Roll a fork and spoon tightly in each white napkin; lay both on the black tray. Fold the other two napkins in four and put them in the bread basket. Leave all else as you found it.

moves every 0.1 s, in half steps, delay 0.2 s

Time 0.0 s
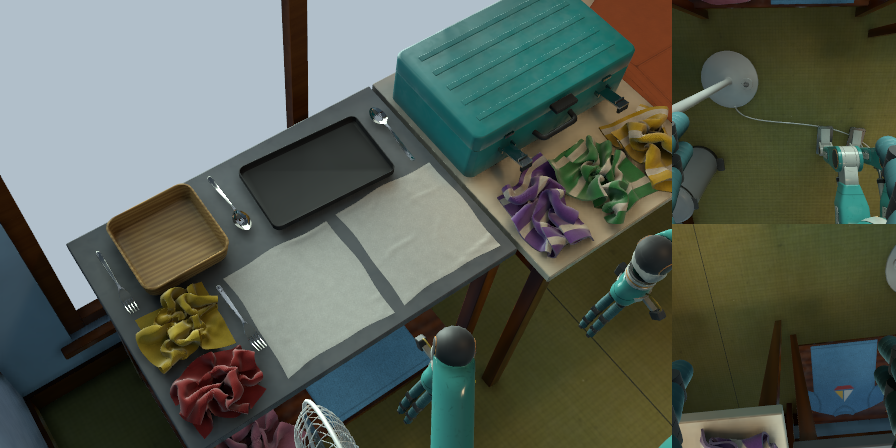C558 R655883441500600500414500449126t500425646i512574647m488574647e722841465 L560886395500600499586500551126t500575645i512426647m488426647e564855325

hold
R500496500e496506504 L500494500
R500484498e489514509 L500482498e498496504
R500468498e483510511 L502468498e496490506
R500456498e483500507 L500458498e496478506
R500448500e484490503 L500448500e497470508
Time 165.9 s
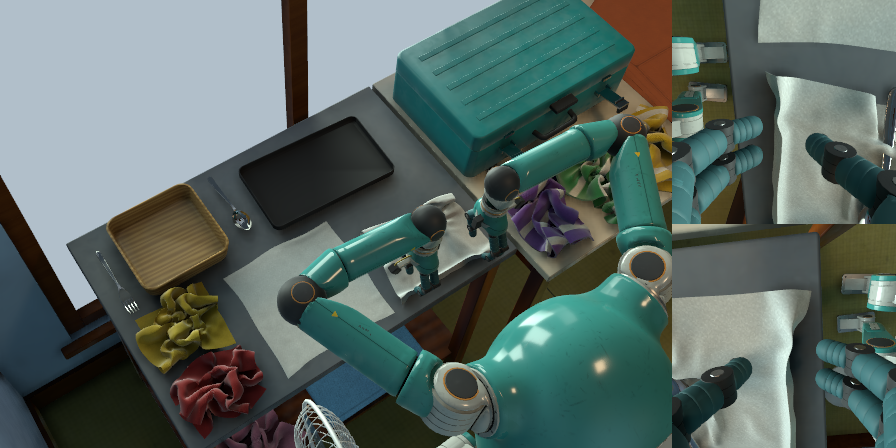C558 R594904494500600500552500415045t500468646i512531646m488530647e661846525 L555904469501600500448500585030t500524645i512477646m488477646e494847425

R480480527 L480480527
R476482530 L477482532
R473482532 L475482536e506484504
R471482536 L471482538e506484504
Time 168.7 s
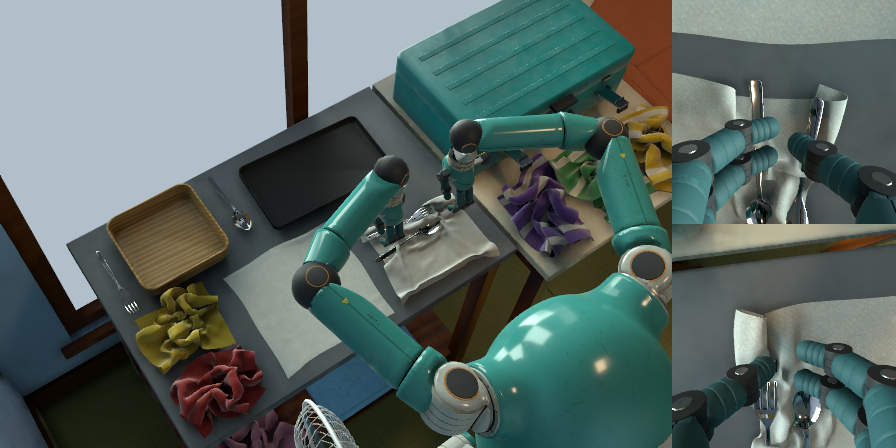C558 R579907523501600498551498414011t500486646i512516646m488514647e653849525 L539907497501600498448502585003t500510644i512490646m488489646e500848434

R504524502i500496500 L502524502500500500500t500497499i500503499m500502499
R504524502t500503499i500498500m500497499 L502524502t500494498i500505498m500504499
R502520502t500501500i500498500m500499500 L500520500t500502502i500499501m500499501
R502514500t500499500 L500514500t500504502
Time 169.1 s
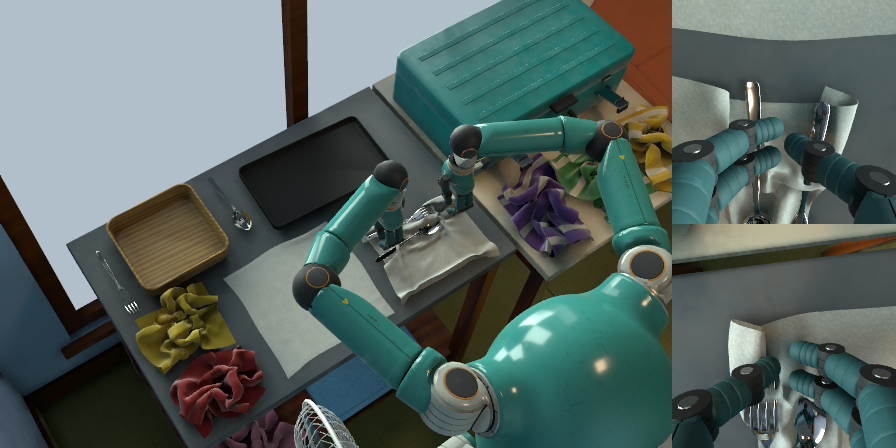C558 R580912523501600498551498414005t500489645i512512646m488510647e654852525 L539912498502600497448503585000t500508644i512492646m488491646e501851434

R500508500t500499500 L500506500i500496502
Rt500499500i500499500
hold
hold
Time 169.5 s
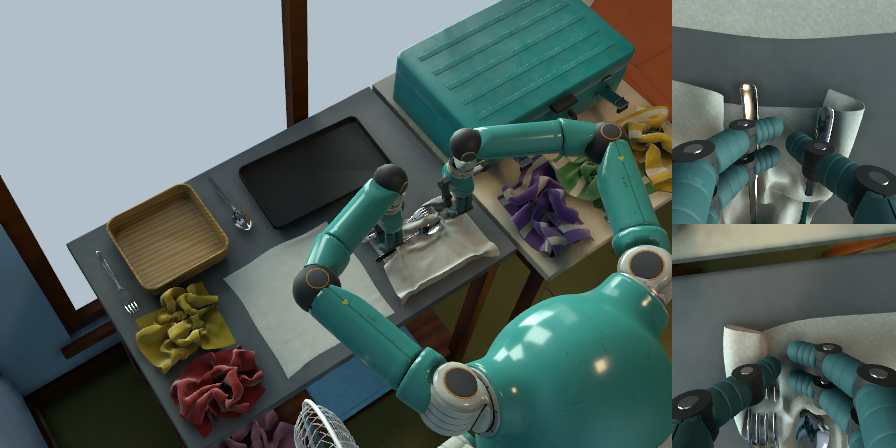C558 R581914523501600498551498414004t500489645i512511646m488510647e654853525 L539914498502600497448503585002t500510645i512491647m488490647e501853434

L500500500
R500502500 L500502500
R500504500 L500504500
R500504500 L500506500
R500504500
R500504500 L500504500
R500504500 L500504500
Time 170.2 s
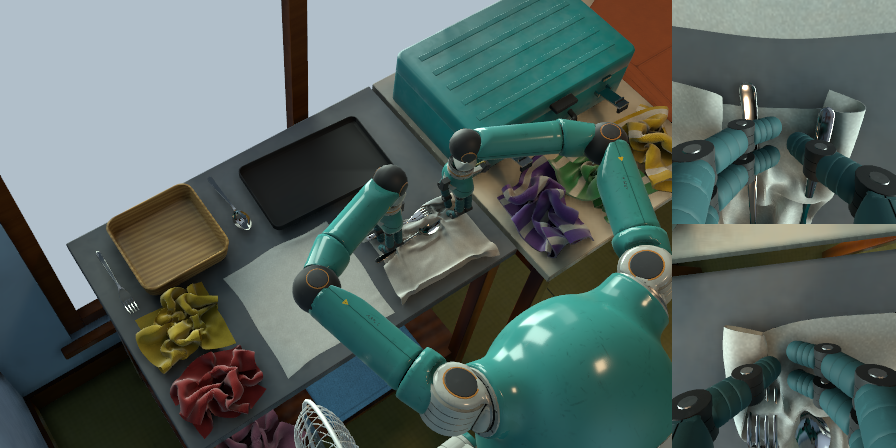C558 R581915524501600498551498414004t500489645i512510646m488510647e654854525 L539915498502600497448503585003t500511645i512490647m488490647e501853434

R500504500 L500504500
L500504500
hold
hold
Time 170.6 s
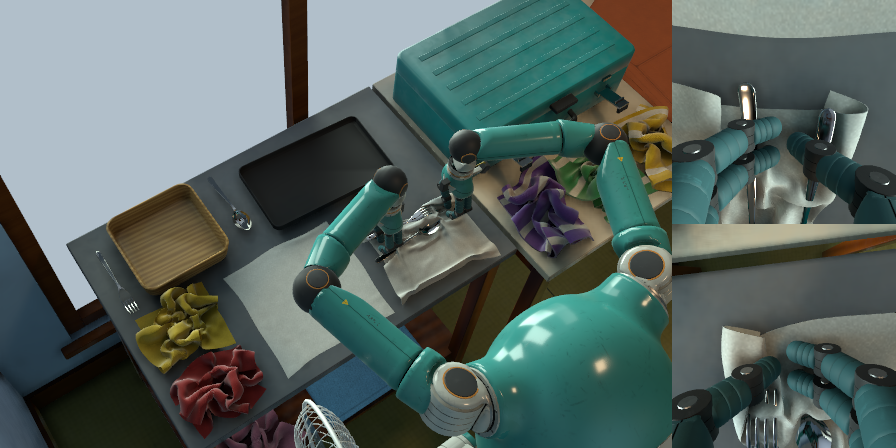C558 R581916524501600498551498414004t500489645i512510646m488510647e654854525 L539916498502600497448503585003t500511645i512490647m488490647e501853434

hold
R502502500
R506502502 L500502500
R508502505t500499501 L500504500
R508504505 L500504500
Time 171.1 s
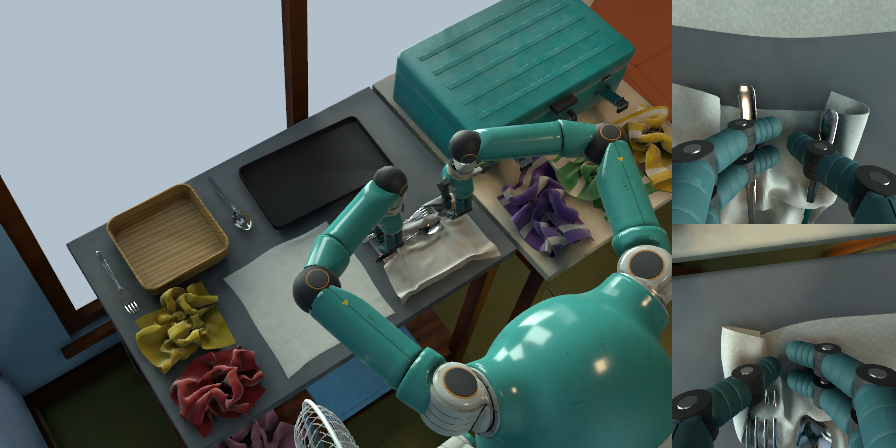C558 R581916524501600498551498414003t500489645i512510646m488510647e654854525 L539916498502600497448503585003t500511645i512490647m488490647e501854434

R508504505 L500504500
R510504507 L500506500
R510504507
R510504507t500498501 L500504500t500501500
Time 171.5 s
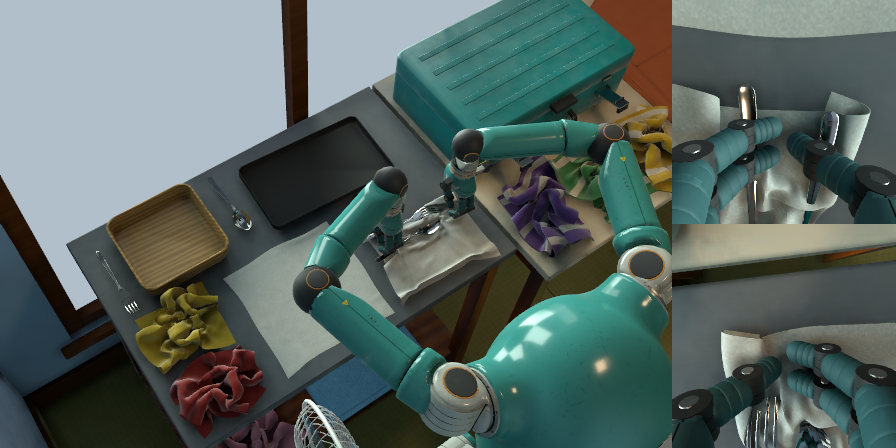C558 R582916524501600498552498414003t500490645i512510646m488510647e655854525 L539917498502600498448503585003t500511645i512490647m488490647e501854434

R510504505
R510504505
R510504507
R510504507t500498501 Lt500501501i500499500
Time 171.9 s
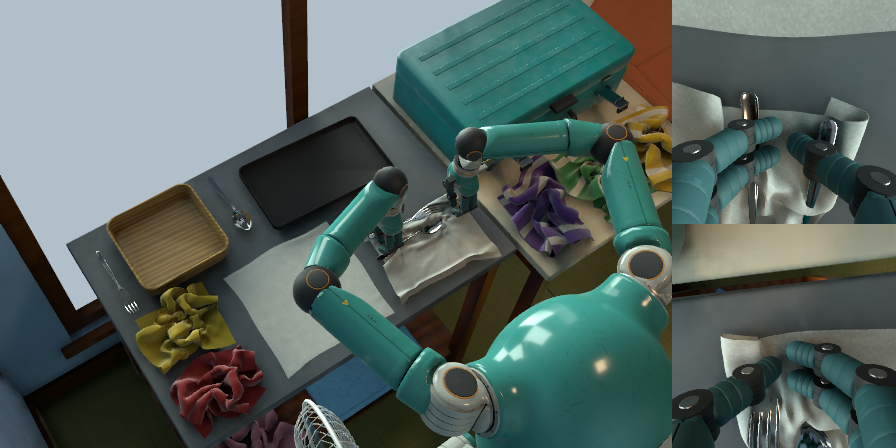C558 R584916525501600498552498414003t500490645i512510646m488510647e657854525 L539917498502600498448503585003t500511645i512490647m488490647e501854434

R510504507
R510504507t500497501
R510504507 Lt500502501
R510504507
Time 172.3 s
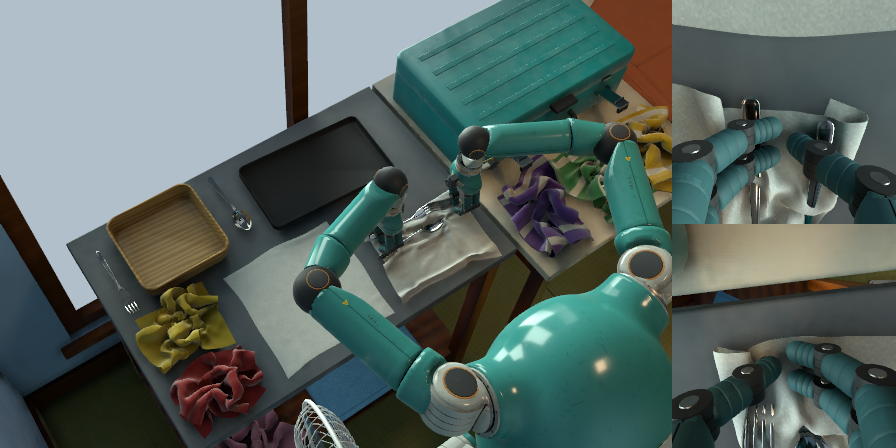C558 R586916527501600498552498414003t500490645i512510646m488510647e659854525 L539917498502600498448503585003t500510645i512490646m488490647e501854434

R510504505
hold
hold
hold
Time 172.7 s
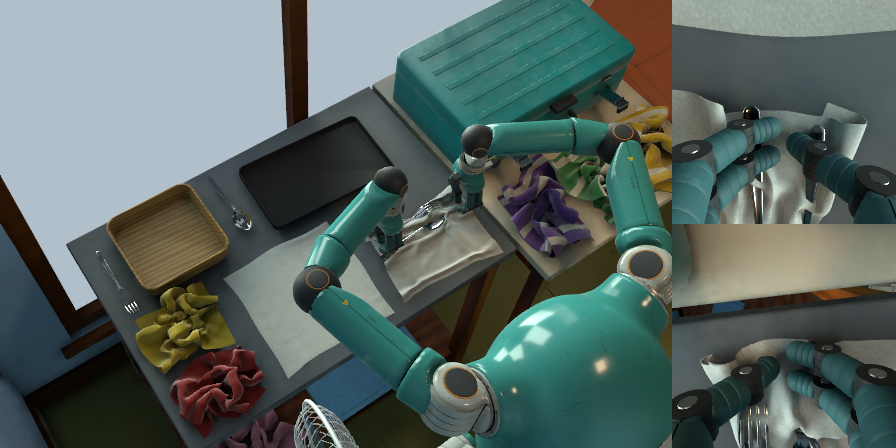C558 R587916527501600498552498414004t500488646i512510646m488510647e660854525 L539917498502600498448503585003t500510645i512490646m488490647e501854434

hold
Rt500499500 Lt500503501
L500496500500500500500t500509501i500494500m500494500
L500486500t500512501i500493500m500493500
L502474502502500502500
L506468504504500502500t500502499
Rt500499501 L509466509504500502500t500498499
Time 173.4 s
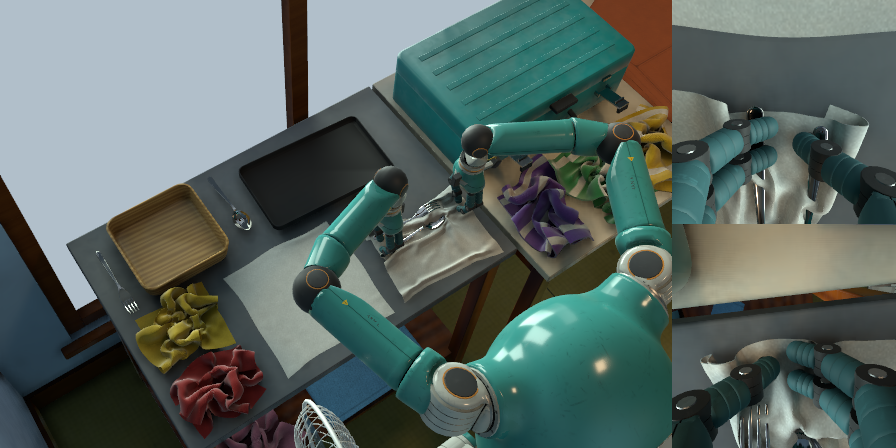C558 R587916528501600498552498414004t500488645i512510646m488510647e661854525 L539915498502600498448503585013t500517646i512486646m488487647e501853434

L515474515
L519484519t500498500
Rt500500501 L524488526
L530490532
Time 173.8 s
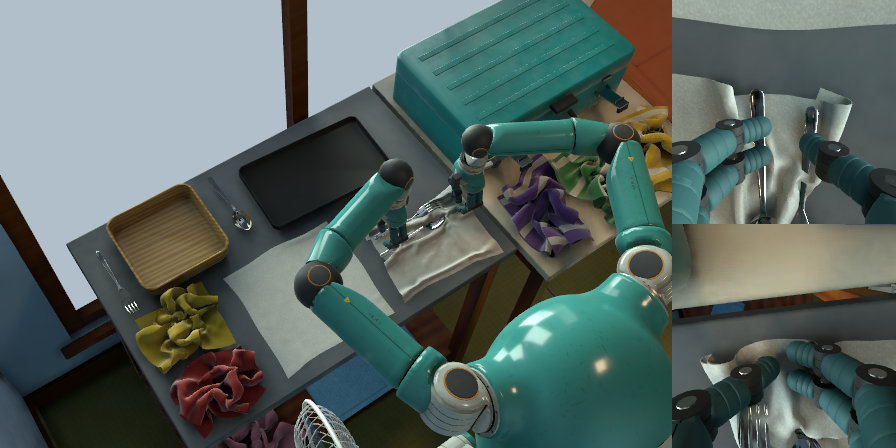C558 R587916527501600498552498414004t500488645i512510646m488510647e661854525 L541909499500600500448500585019t500519645i512483646m488483647e502850436

L535492541
Rt500499500 L537494543
L531498537
L522500526
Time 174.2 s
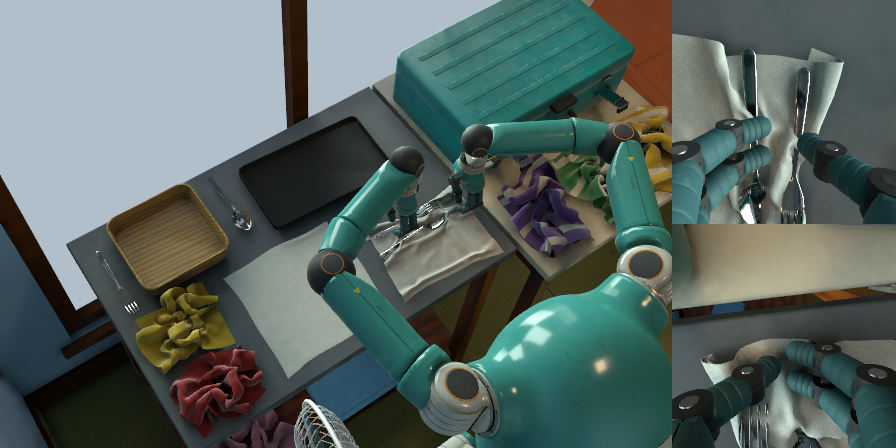C558 R587916528501600498552498414004t500489646i512510646m488510647e661854525 L547907506500600500448500585018t500518646i512483646m488483647e509849442

L511500513
R500504500
L500500502
hold
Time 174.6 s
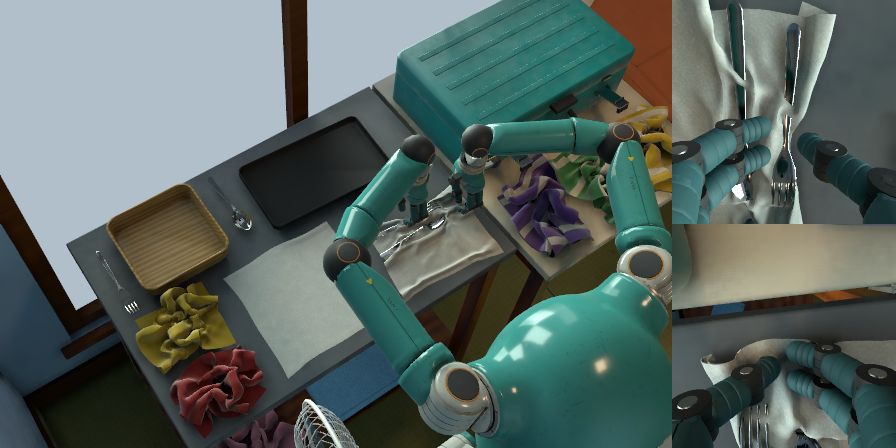C558 R587916528501600498552498414004t500489645i512510646m488510647e661854525 L552906512500600499448500585018t500518646i512483646m488483647e515849447

hold
hold
hold
hold
hold
hold
Rt500499501
hold
L500500500
hold
hold
hold
hold
hold
hold
hold
hold
hold
hold
hold
hold
Rt500498500
hold
hold
Rt500498501
hold
hold
hold
hold
Rt500499501
hold
hold
hold
hold
hold
hold
hold
hold
hold
hold
Rt500498501
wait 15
L508500505500500498500t500506500i500494500m500494500
L515500509502500496500t500511500i500489500m500489500
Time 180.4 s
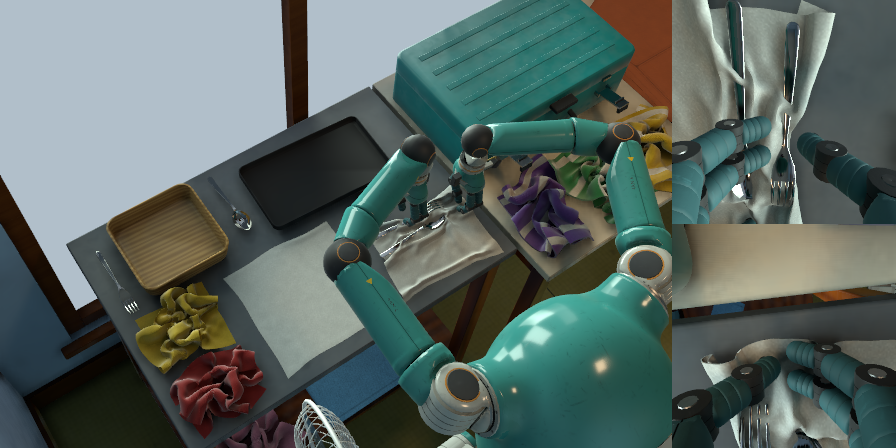C558 R587916528501600498552498414004t500489645i512510646m488510647e661854525 L552906512500600500448500585018t500518646i512483646m488483647e515849447

L521502514504500494500
L523502516504500494500
L525504516504500494500
L523504516504500494500
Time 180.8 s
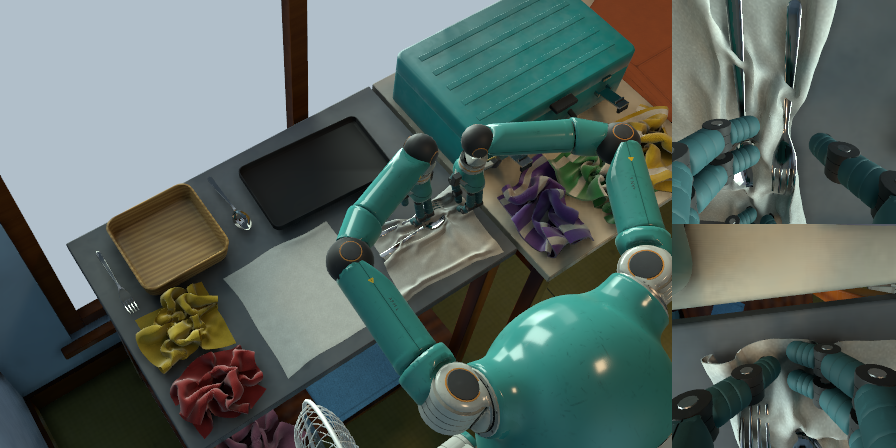C558 R587916528501600498552498414004t500489646i512510646m488510647e661854525 L556906514503600502448500585037t500528646i512474647m488474647e516850448

L519504514505500492500
L517504511505500492500
L515506509503500492500
L513508509502500494500
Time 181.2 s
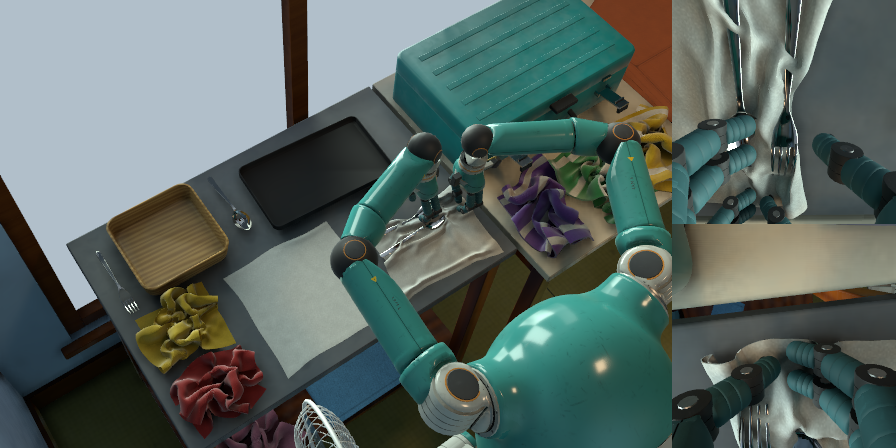C558 R587916528501600498552498414004t500489645i512510646m488510647e661854525 L560907517508600505448500585040t500529646i512472647m488472647e518851450

L512510507502500496500
L510514505502500498500
L508520505
L506524504
